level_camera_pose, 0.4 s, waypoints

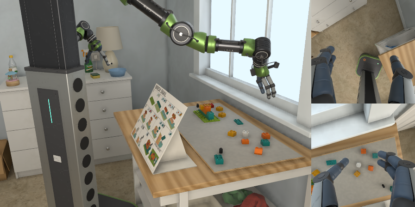R 504 398 1359, 30 95 -1, 9 -4 -99, 68, tips 0 -43 146, 12 42 146, -12 42 146. L -394 328 1961, 0 98 21, 96 6 -27, 126, tips 0 75 145, 12 -74 147, -12 -74 147. Base. Camera 634, -1 30 95, 100 4 0
R626600590530595499509496401068t500500500i500500500m500500500 L402582740500598521596506473126t500500500i500500500m500500500 B500500500

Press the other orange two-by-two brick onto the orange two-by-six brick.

R627599589531595496503495400068m500501500
